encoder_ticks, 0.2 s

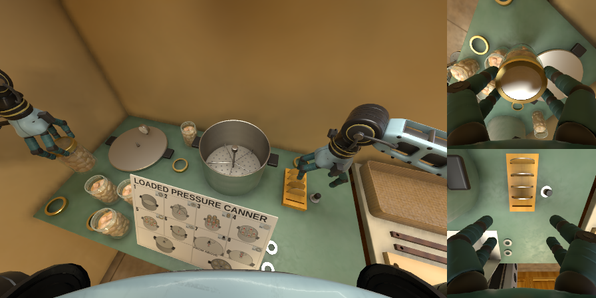R joints 78 80 -84 128 -96 87 -25, 369 -290 225, 0 0 -100, -27 -96 0, 79, tips 19 -48 131, 19 47 131, -19 47 131, -19 -47 131. L joints 103 80 -103 82 -89 90 19, 453 525 271, 1 1 -100, 95 30 1, 60, tips 20 37 130, 19 -39 131, -19 -37 131, -19 37 131. Torso joints 752. Base. Head 0 53. Camera 128 2 684, 60 0 -80, 0 -100 0
2930,2954,1094,3510,959,3034,1761,79,19,-48,131,19,47,131,-19,47,131,-19,-47,131,3217,2958,881,2979,1041,3070,2267,60,20,37,130,19,-39,131,-19,-37,131,-19,37,131,752,0,0,2048,2049,2651

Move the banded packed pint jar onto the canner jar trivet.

2929,2955,1093,3510,958,3033,1760,80,19,-48,131,19,47,131,-19,47,131,-19,-47,131,3234,2938,915,3115,1057,3116,2459,45,19,13,126,19,0,120,-19,0,120,-19,0,120,752,0,0,2048,2047,2651
